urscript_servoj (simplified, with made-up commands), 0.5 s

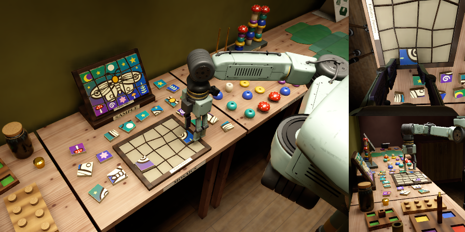R joints 78 93 -82 131 97 -94 -30, 575 -77 740, 0 0 -100, 99 -12 0, 49. Torso joints 516. Base. Camera 151 433 1418, 52 -51 -69, -68 -73 3
servoj([1.3629, 1.6243, -1.4370, 2.2909, 1.6982, -1.6386, -0.5161])
rq_move(150)
set_torso([0.516])
set_base([0.000, 0.000, 0.0000])

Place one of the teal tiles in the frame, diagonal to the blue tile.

servoj([1.6752, 1.6012, -1.4251, 2.2664, 1.6858, -1.6696, -0.7756])
set_torso([0.512])
set_base([0.000, 0.000, 0.0001])
